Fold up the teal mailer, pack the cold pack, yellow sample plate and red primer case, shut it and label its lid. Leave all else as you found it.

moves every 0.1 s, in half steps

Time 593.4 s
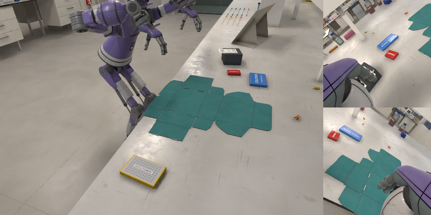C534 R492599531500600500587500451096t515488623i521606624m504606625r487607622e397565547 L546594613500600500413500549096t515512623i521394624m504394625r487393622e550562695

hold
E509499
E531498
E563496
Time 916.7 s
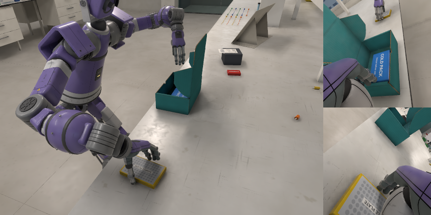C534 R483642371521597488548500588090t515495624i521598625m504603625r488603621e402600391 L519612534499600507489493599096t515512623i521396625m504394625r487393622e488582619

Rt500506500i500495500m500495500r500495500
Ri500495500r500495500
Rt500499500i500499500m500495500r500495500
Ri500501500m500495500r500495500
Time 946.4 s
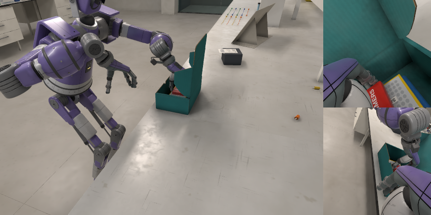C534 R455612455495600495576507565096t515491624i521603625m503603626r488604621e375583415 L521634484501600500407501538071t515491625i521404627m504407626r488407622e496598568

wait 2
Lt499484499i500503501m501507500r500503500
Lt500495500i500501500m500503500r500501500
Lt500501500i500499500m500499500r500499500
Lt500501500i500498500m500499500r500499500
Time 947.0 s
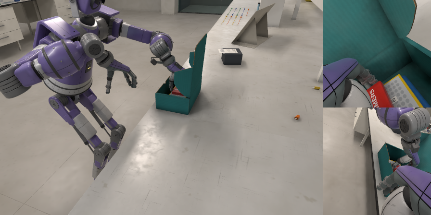C534 R455612455495600495576507565096t515491624i521603625m503603626r488604621e375583415 L521634484500600500407501538074t515493625i521403627m504406626r487406622e496598568

Lt500502500m500498500r500498500
Lt500502500m500498500r500497500
Lt500506500i500498499m500496500r500495500
Lt500512500i500494498m500497500r500497500
Lt500509500i500491498
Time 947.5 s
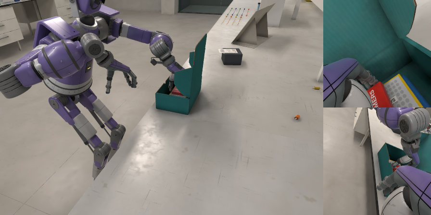C534 R455612455495600495576507565096t515491624i521603625m503603626r488604621e375583415 L521634484500600500407500538082t515500625i521404627m504402626r487401622e496598568

hold
hold
hold
hold
Li500501501
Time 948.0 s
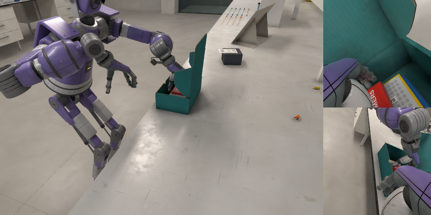C534 R455612455495600495576507565096t515491624i521603625m503603626r488604621e375583415 L521634484500600500407500538092t515505625i521395624m504401626r487401622e496598568

Li500502501
Li500503502
Li500504501
Li500505501
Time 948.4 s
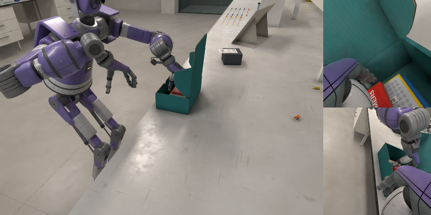C534 R455612455495600495576507565096t515491624i521603625m503603626r488604621e375583415 L521634484500600500407500538090t515505625i521399626m504401626r487401622e496598568

Li500501500
R504500499501500497500 L500496500
R524498491510500487500 L500470500i501495498
R545498482519500477500 L498440501
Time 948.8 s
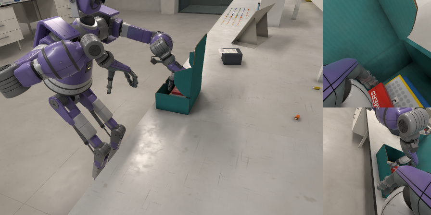C534 R458612454499600498576502565096t515491624i521603625m503603626r488604621e374583415 L521631484501600500407501538087t515505625i521404627m504401626r487401622e497597568

R555498476524500473500 L494416502e510452492
R559498475523500472500 L493406509i500495498e510446498
R560498477523502472500 L487426533501512502500
R558498477523502472500 L481460561503524501500
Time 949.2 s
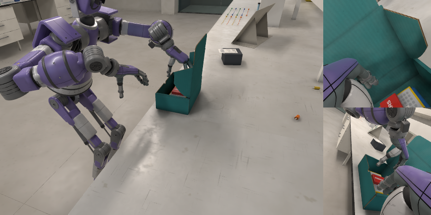C534 R471611450518597516574476563096t515491624i521603625m503603626r488604621e374585415 L519614487500600500409500541087t515505625i521404627m504401626r487401622e499588570

R558500477523502472500 L478482582503532501500
R560500477523502472500 L476494591503536503500
R558500477523500472500 L476500591503536503500
R560502477521500472500 L476502591503538503500
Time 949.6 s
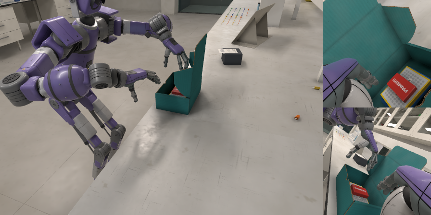C534 R484611445538587532567450556096t515491624i521603625m503603626r488604621e379592415 L514612505500600502422499562087t515505625i521403627m504401626r487401622e499589590

R574502471514502482500 L476502593503538503500
R586500468e590538510 L476502593501538504500e470498609
R587500481501500497500e592520511 L476502593501536504500e462492605
R578498495 L475502596503538503500
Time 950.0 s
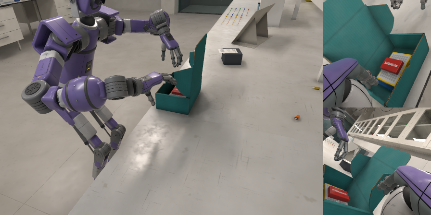C534 R502611440545581538562441552096t515491624i521603625m503603626r488604621e396601417 L509612525500600503442497581087t515505625i521403627m504401626r487401622e492589614

R550498517 L474502592503538503500
R526500533 L475502589503536503500
R511500539 L474502594503536503500
R504500537 L474500594501536504500
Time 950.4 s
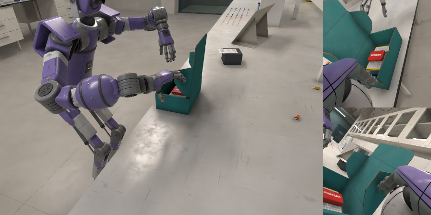C534 R509610445545581538562441552096t515491624i521603625m503603626r488604621e403602419 L503612544500600505466495594087t515505625i521403627m504401626r487401622e480587633

R501502534 L474500594501538504500
R500500528 L477502584503534503500
R501500508 L487502555503522501500
R499500486 L497500520501508502500
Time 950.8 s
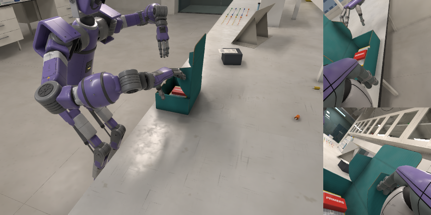C534 R509611451545581538562441552096t515491624i521602625m503603626r488604621e403603419 L499612561500600506488494599087t515505625i521403627m504401626r487401622e467582645

R498500462 L501502502
R490500452
R464500456
R434500468e434482485
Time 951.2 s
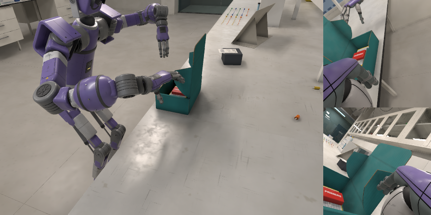C534 R506611442546581538562441552096t515491624i521603625m503603626r488604621e400602419 L499612561499600507488493599087t515505625i521403627m504401626r487401622e467582645

R413500498
R409500521
R440502523
hold
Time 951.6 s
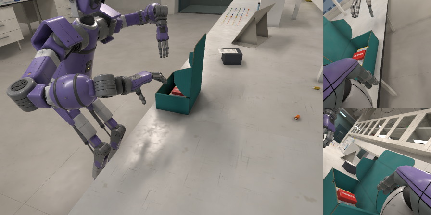C534 R489611443546581537562441552096t515491624i521603625m503603626r488604621e382597416 L499612561499600507488493599087t515505625i521403627m504401626r487401622e467582645

R501500502
hold
hold
hold
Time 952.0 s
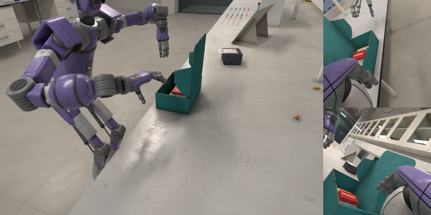C534 R489611444546581538562441552096t515491624i521603625m503603626r488604621e382597416 L499612561499600507488493599087t515505625i521403627m504401626r487401622e467582645

R498500501
L498500501
hold
hold
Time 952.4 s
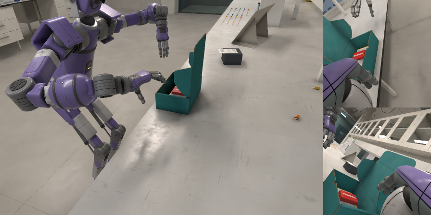C534 R489610444545581538562441552096t515491624i521603625m503603626r488604621e382597416 L499612561499600507488493599087t515505625i521403627m504401626r487401622e467582646

hold
R504474533505512491500t500497499i500503499m501503499r500502500
R508448564511522483500m501504500r500503500
R508438576512526480500
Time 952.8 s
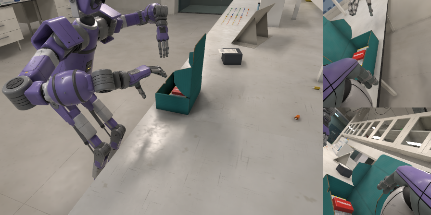C534 R490605450553576537562436544096t515489623i521605625m504605625r488605621e378594416 L499612561499600507488493599087t515505625i521403627m504401626r487401622e467582646

R511442573512526480500
R510456552509520484500
R508472531506512489500
R508482520505508491500
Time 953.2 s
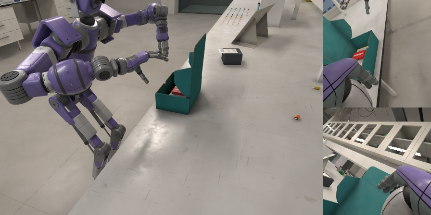C534 R493595461566568532560426531096t515488623i521605624m504607626r488607621e377589415 L499612561499600507488493599087t515505625i521403627m504401626r487401622e467582646

R507484519504506494500e507486497
R508484520504506494500e510496498
R508484520504506494500e513510499
R508486520504506494500e516528502
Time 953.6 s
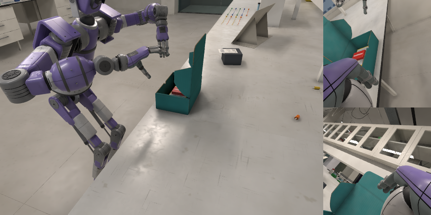C534 R495592465571564531558423526096t515488623i521605624m504607626r488607621e379588415 L499612561499600507488493599087t515505625i521403627m504401626r487401622e467582646

R518478523503510490500e531554507
R540462531503516486500
R562450538505522481500
R573448534506524478500
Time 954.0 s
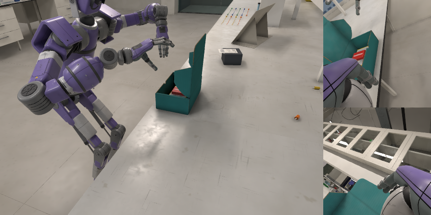C534 R503584472579556525553417518096t515488623i521605624m504607626r488607621e393604418 L498612561499600507488493599087t515505625i521403627m504401626r487401622e467582646

R578450530505524479500
R579450531505522479500
R581458532503520481500
R577476528502518484500
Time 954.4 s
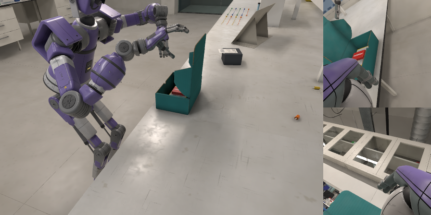C534 R520573478589543514542409506096t515488623i521605624m504607626r488607621e418619433 L499612561499600507488493599087t515505625i521403627m504401626r487401622e467582646

R573498521501514487500
R563520514501508491500
R555536509500502494500
R554542507
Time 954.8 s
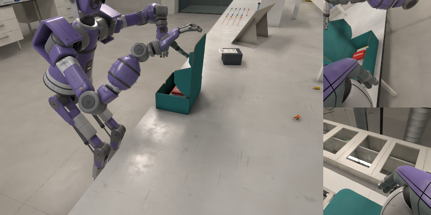C534 R534576481593536508536407503096t515488623i521605624m504607626r488607621e428626445 L499612561499600507488493599087t515505625i521403627m504401626r487401622e467582646

R545536504500500496500
R523520504
hold
R499500498
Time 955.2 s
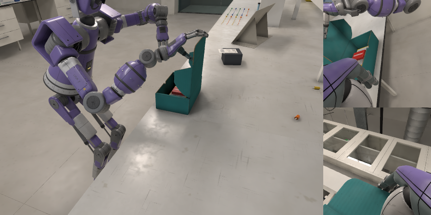C534 R540581482594534508534406503096t515488623i521605624m504607626r488607621e430628450 L499612561499600507488493599087t515505625i521403627m504401626r487401622e467582646

hold
R500504500 L513498495497500499500t500497500i500497499m500504500r500503500
R499514503500500496500 L543492479488500498500t500491500i500502499m500509500r500509500
R499522503501500491500 L569486462480500499500t500489500i500504499m500511500r500511500
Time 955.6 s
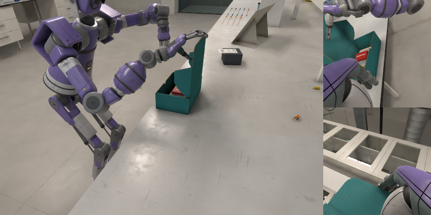C534 R540582482594533508533406503096t515488623i521606624m504607626r488607621e429630451 L503611559500600503488497599081t515501625i521405627m504405626r487405622e469583644

R503522501500500489500 L578484459478500498500t500490499i500503498m500511499r500511500
R504522500500500489500 L582484457477500496500t500491500m500511500r500511500e539518463
R510516498501500491500i500495502 L580484458477500496500t500492500i500504499m500505500r500504500
R514512497501500491500i500492503 L580484458477500496500t500496500i500510500m500505500r500505500
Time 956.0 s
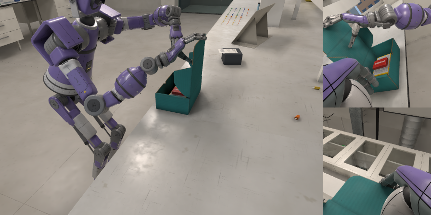C534 R540584482596525509525403502096t515488623i521613621m504607626r488607621e428635457 L519608550501599486489514598061t515489625i521409625m504418626r487418622e478588636

R516512496501500491500i500490504 L582484457477500496500t500497500i500511500
R514514499502500488500i500488504 L580486458479500495500i500499500
R511516500502500484500i499487505 L578484459479500495500t500491499i501500500m500503500
R506520504502500482500i499486505 L567486463481500497500t500501500i501500500m500501500
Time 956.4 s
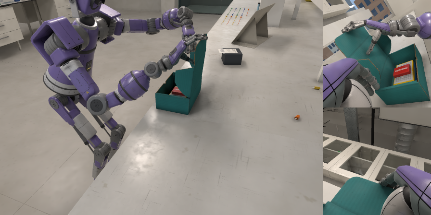C534 R542584482598515509515401501096t515487623i521611622m504607626r488608621e428638464 L536604540503596471490530595053t515485624i521415626m504421625r487420622e486592624

R494524507502500488500t501501501i499486505r500498501 L539494478488500498500t501494499i500508499m500502499
R484530508i500484505 Lt500503500i500505500m500499500
R480540510500502500500i499483506m500498500r500495502 L503500501t500502500
R483552507i499481506m500497500
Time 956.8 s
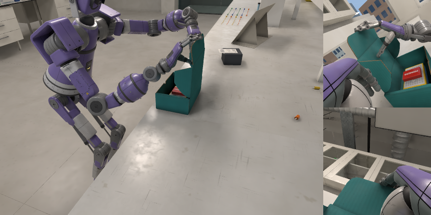C534 R537586484599507509507400502096t516488623i521614621m504610625r487613619e423644471 L541603537504594466490535593049t515485624i521421626m504421625r487420622e488593620

R489562504501502508500i499478507m500495500r500491503 L504502499
R491560504500500511500i499478507m500495500r500491503
R485550506500500511500i499483504m500499500r500498501
R485542506500500511500i500489503m500501500r500502499
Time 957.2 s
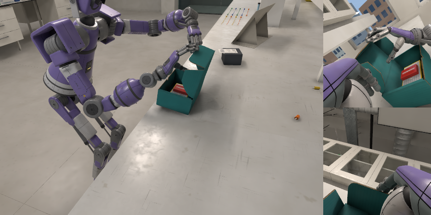C534 R535597485599513509513401501096t516488623i521596627m504605625r487604623e418647472 L541603537504594466490534593050t515486624i521421626m504421625r487420622e488593620

R494524502i500495501r500503499
R502510499i500501500
Ri500503499
Ri500504499
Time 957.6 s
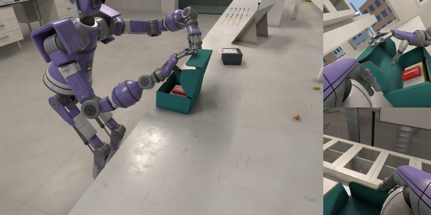C534 R534600485598515509515401501096t516488623i521596627m504606625r487606622e416648472 L541603537504594466490534593050t515486624i521421626m504421625r487420622e488593620

Ri500504499
Ri500506498
Ri500506498
Ri500504499 L502500499
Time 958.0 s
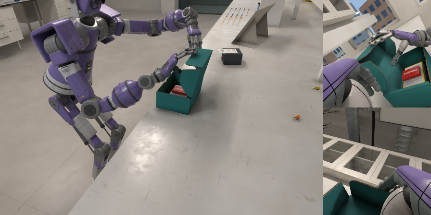C534 R534600485598515509515401501096t516488623i521602625m504606625r487606622e416648472 L541603537504594466490534593050t515486624i521421626m504421625r487420622e488593620

Ri500504498
Ri500503499
hold
hold
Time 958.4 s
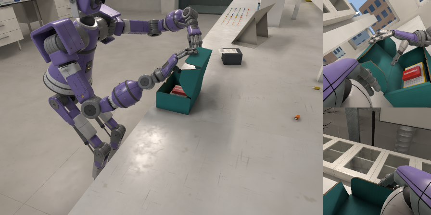C534 R534600485598515509515401501096t516488623i521610623m504606625r487606622e416648472 L541603537504594466490534593050t515486624i521421626m504421625r487420622e488593620

R484504498500500511500 L519504471
R465508499498500522500i500496502 L536504443e528494446
R456510502498500529500i499495502e466480419 L542504427
R455510505497500531500i499495502e472472418 L542502432
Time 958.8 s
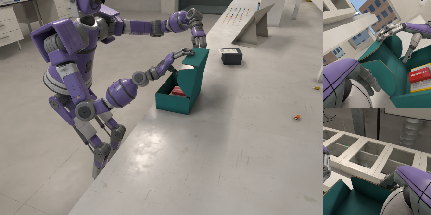C534 R528601486596528508528404503096t516488623i522608623m504607625r487607622e412646462 L547604527503594466490534593050t515486624i521421626m504421625r487420622e493592610

R452510508498498533500i499496502 L541506435
R451510513498496533500i499496501 L541504435
R448510514496496534500m499498501 L542504432
R449510512497494531500m499497501 L540504437
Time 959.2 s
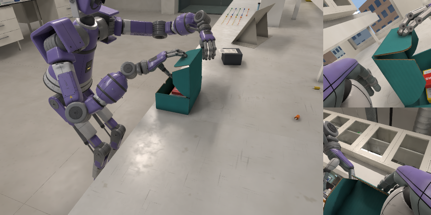C534 R517604488587549509549413505096t516488623i521605624m504608625r487608621e408639447 L556605514503594466490534593050t515486624i521421626m504421625r487420622e498590593

R467508509498494522500 L526502457
R488504503499498509500
Ri500501500m500496501r500497501
Ri500502500m500495501
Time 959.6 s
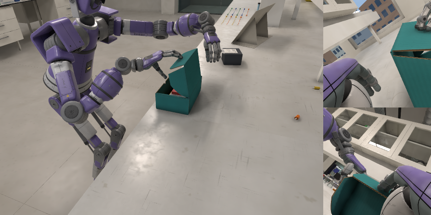C534 R512605489581557510557418508096t516488623i521604625m504608625r488609621e407636443 L559605508503594466490534593050t515486624i521421626m504421625r487420622e499588586

hold
Rm500495501r500497501
R498504501501498504500m500494501r500496501
R484508504499496509500
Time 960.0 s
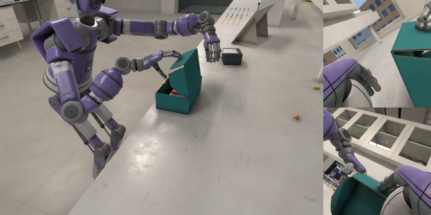C534 R511605489581558510557418508096t516488623i521604625m504608625r488608621e407635442 L559605508504594466490534593050t515486624i521421626m504421625r487420622e499588586

R474510506499494513500
R471512507499492513500
R474510506499494513500
R486506503m499495501
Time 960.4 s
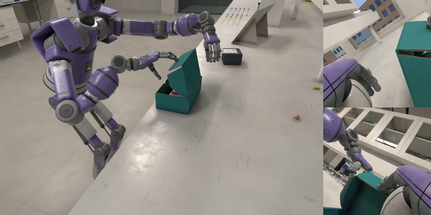C534 R505607490575565513564424512096t516488623i521604625m504606625r488606622e404632438 L559605508504594466490534593050t515486624i521421626m504421625r487420622e499588586

hold
hold
Rm500496501
Rm500497500r500499500
Rr499500500
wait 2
Rm500498501
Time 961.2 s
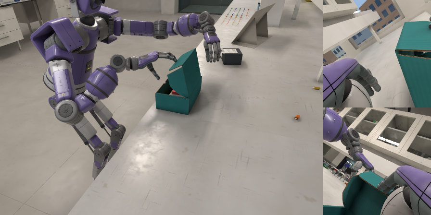C534 R504607490574566513565425512096t516488623i521604625m504605625r487606622e404631437 L559605508504594466490534593050t515486624i521421626m504421625r487420622e499588586

Rr500501500
hold
hold
hold
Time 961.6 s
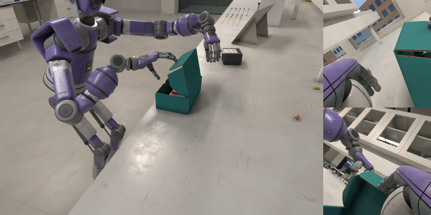C534 R505607490574565513564424512096t516488623i521604625m504606626r487607622e404631437 L559605508504594466490534593050t515486624i521421626m504421625r487420622e499588586

Rr501499500
Rm501497500
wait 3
R500502500
hold
Rm500498501r499500500
hold
hold
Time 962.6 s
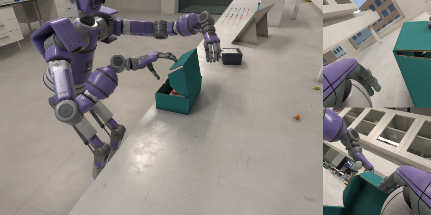C534 R504607490575565513564424512096t516488623i521604625m504607625r487607621e404632437 L559605508504594466490534593050t515486624i521421626m504421625r487420622e499588586

hold
hold
hold
hold
Rm499497500r500499500
hold
Rr501499501
hold
hold
hold
Rr500499500
hold
Rm500497501
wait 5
L484498463500508500500
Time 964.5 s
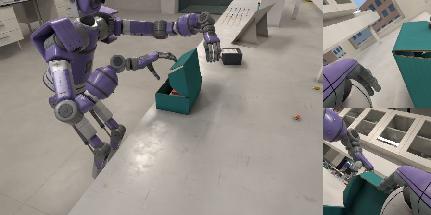C534 R504607490575565513564424512096t516488623i521604625m504606625r488607622e404631437 L559605508504594466490534593050t515486624i521421626m504421625r487420622e499588586

L464494426500518500500
Rm501497500 L455490408500522500500
L457490412500522500500
Rr499499500 L457490412500522500500
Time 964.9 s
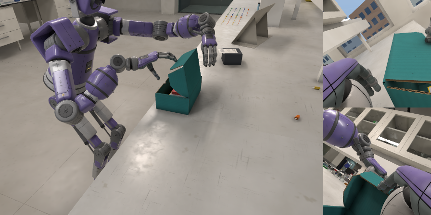C534 R504607490575565513564424512096t516488623i521604625m504606625r488607622e404632437 L551603491499594465503535594050t515486624i521421626m504421625r487420622e499586573

L456492414500522500500
L456498442499516498500
L457504474499510498500e501510508
Rm499498501r500499500 L465508499500502500500e508520531
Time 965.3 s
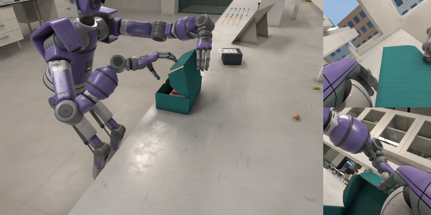C534 R504607490575565513564424512096t516488623i521604625m505606625r487607622e404631437 L541602478495594466515534593050t515486624i521421626m504421625r487420622e498584564

L472506507
L480506508500496500500
R502500499m499500500r500501500 L485504506500496500500
L485506506500496500500
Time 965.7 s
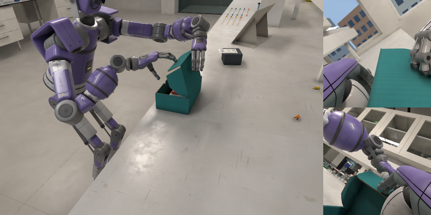C534 R505607490574565513564424512096t516488623i521604625m504605626r487606622e404631437 L537603480496594466514534593049t513485624i521421626m504421625r487420622e499588571

L487506505500494500500t503501500
Rm499500500 L490504502t504501501
Rm499501500 Lt506501501
Lt507502501
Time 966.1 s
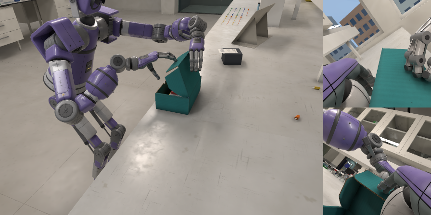C534 R505607491575565513564424512096t516488623i521604625m504606625r487607621e404632437 L535604480497594466512534593049t511485624i521421626m504421625r487420622e499590573

Lt508502501
hold
Lt509502500
Lt509502500
Lt510502500
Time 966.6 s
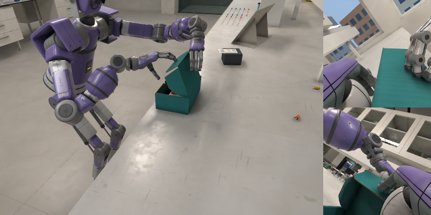C534 R504607491575565513564424512096t516488623i521604625m504607625r487607621e404632437 L535604480497594466512534593049t512485624i521421626m504421625r487420622e499590573

hold
Lt510502500
hold
hold
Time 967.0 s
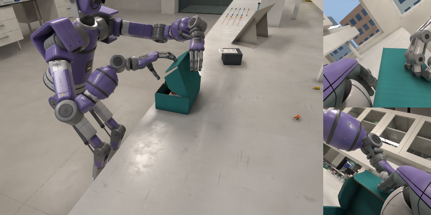C534 R504607491575565513564424512096t516488623i521604625m504607625r487607621e404632437 L535604480497594466512534593049t514485624i521421626m504421625r487420622e499590573

Lt509502500
hold
hold
Rr500499500 Lt509502501
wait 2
Rm499499501 Lt509502500
hold
Rr500500501
